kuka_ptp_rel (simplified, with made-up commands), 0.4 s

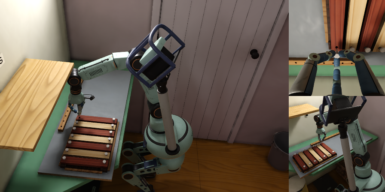R joints -10 4 94 -2 69 -44, 457 70 105, 0 0 -100, 58 82 0, 11, tips 0 -13 146, 11 7 146, -13 7 146. Torso joints 56. Base. Camera 182 1256 1262, -7 -76 -65, -100 3 6

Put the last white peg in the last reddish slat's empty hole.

PTP_REL {A1 -0.18, A2 0.75, A3 2.03, A4 -0.56, A5 -2.49, A6 0.51}
GRIP(0.0)
